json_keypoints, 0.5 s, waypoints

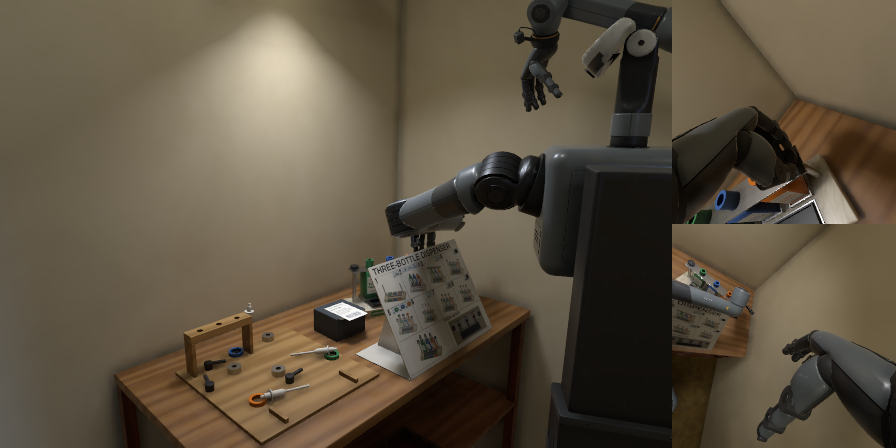R 385 116 691, -6 -39 -92, 89 39 -23, 96, tips 17 -13 122, 29 106 123, 6 107 125, -18 107 121. L 654 437 170, -1 1 -100, -77 -64 0, 21, tips 17 -28 124, 25 -66 125, 6 -64 124, -13 -40 59. Base. Camera -967 268 653, 93 29 -23, 29 -96 -1
{"right": {"points": [392.4, 163.5, 801.3, 332.9, 93.8, 704.5, 436.3, 139.1, 677.8], "thumb": [16.8, -12.8, 121.9], "index": [29.1, 106.0, 123.5], "middle": [5.6, 107.0, 124.6], "ring": [-18.0, 106.8, 121.1]}, "left": {"points": [654.6, 435.9, 290.1, 638.1, 424.5, 170.0, 669.6, 450.4, 170.1], "thumb": [17.1, -27.6, 123.6], "index": [25.2, -65.6, 124.5], "middle": [5.6, -64.1, 124.0], "ring": [-13.3, -40.3, 59.2]}, "base": [0.0, 0.0, 0.000]}

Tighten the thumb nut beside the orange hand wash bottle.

{"right": {"points": [394.9, 163.9, 800.6, 335.3, 94.2, 703.9, 438.7, 139.4, 677.1], "thumb": [16.8, -12.7, 121.9], "index": [29.1, 105.9, 123.5]}, "left": {"points": [655.4, 436.7, 287.6, 641.9, 440.8, 167.7, 667.4, 435.6, 167.5], "thumb": [18.8, -46.3, 118.2], "index": [24.3, -57.5, 122.5], "middle": [5.6, -58.1, 121.6], "ring": [-13.3, -41.7, 57.3]}}
